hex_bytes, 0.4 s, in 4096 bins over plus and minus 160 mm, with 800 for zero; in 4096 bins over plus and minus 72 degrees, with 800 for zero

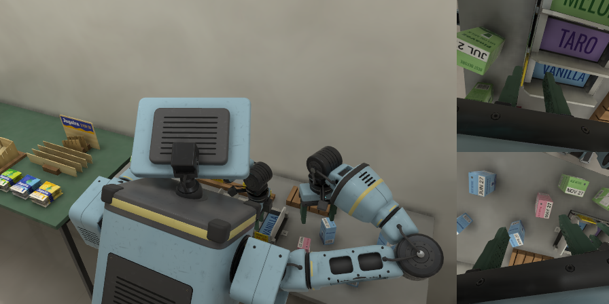R 221 870 810, 0 100 0, -100 0 -8, 72. L 53 1009 925, 0 100 1, 43 -1 90, 30. Base. Camera 1104, -3 61 80, 100 5 0

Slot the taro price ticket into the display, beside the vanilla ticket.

800800800800800800580CB0AD4793800800800B93800800800
